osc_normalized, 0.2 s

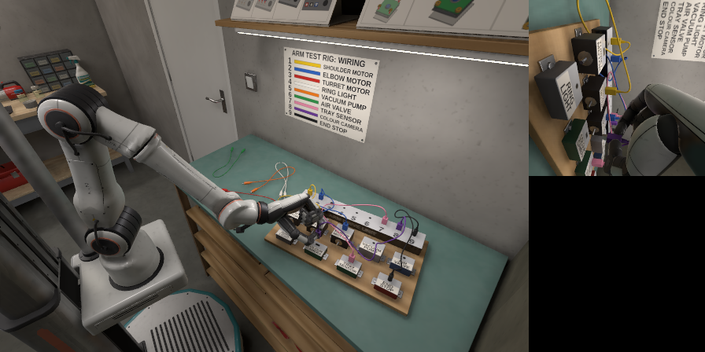R 582 -293 95, 42 -74 -53, 90 41 15, 0, tips 25 51 155, 26 79 156, 9 64 89, -14 61 80, -31 59 72. Base. Camera 191 -675 731, 38 70 -60, 85 -52 -7

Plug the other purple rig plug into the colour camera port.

[0.002, -0.005, -0.081, 0.002, 0.004, -0.005, 1.00, 0.000, 0.000, 0.000, 0.000, 0.000, 0.000, 0.000, 0.000, 0.000, 0.000, 0.000, 0.000, 0.000, 0.000, 0.000, 0.000, 0.000, 0.000]
